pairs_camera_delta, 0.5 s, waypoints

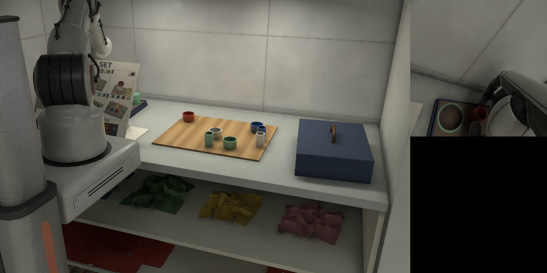R -536 -156 1727, -2 91 42, -73 -30 61, 20, tips 24 37 155, 24 95 157, 9 62 95, -14 59 83, -31 58 76. Base. Camera 580, 0 -92 -40

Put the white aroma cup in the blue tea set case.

position x=+5 y=-50 z=-25 grip=+2 thumb thumb_x=+0 thumb_y=-2 thumb_z=+0 index index_x=-1 index_y=+3 index_z=+0 middle middle_x=+0 middle_y=+0 middle_z=+9 ring ring_x=+0 ring_y=-2 ring_z=+10 little little_x=+1 little_y=+0 little_z=+5 | base forward=+0 left=+0 turn_left=+0.0
